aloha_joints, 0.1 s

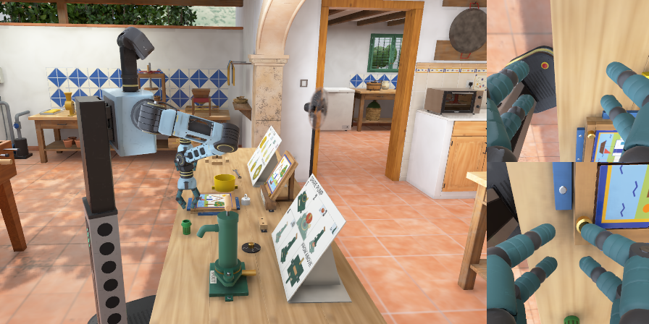R joints 75 19 -122 118 -123 67 -44, 262 -37 47, 3 0 -100, 90 -43 2, 22, tips 19 -19 131, 19 20 130, -19 19 131, -19 -19 131. L joints 69 73 -96 118 -109 70 23, 379 298 111, 0 0 -100, 90 -43 0, 69, tips 18 42 131, 19 -43 132, -19 -43 131, -19 42 131. Torso joints 796. Base. Camera -265 -1492 706, 47 84 -29, 88 -48 1
[1.203, 1.278, -1.673, 2.056, -1.895, 1.222, 0.397, 0.62, 0.018, 0.042, 0.131, 0.019, -0.043, 0.132, -0.019, -0.043, 0.131, -0.019, 0.042, 0.131, 1.317, 0.325, -2.126, 2.056, -2.149, 1.170, -0.774, 0.20, 0.019, -0.019, 0.131, 0.019, 0.020, 0.130, -0.019, 0.019, 0.131, -0.019, -0.019, 0.131, 0.796, 0.000, 0.000, 0.000]

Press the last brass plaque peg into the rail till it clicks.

[1.205, 1.280, -1.672, 2.059, -1.895, 1.226, 0.399, 0.62, 0.018, 0.043, 0.131, 0.019, -0.044, 0.132, -0.019, -0.043, 0.131, -0.019, 0.042, 0.131, 1.332, 0.333, -2.112, 2.070, -2.105, 1.175, -0.796, 0.47, 0.019, -0.039, 0.131, 0.019, 0.041, 0.132, -0.019, 0.039, 0.131, -0.019, -0.039, 0.131, 0.796, 0.000, 0.000, 0.000]
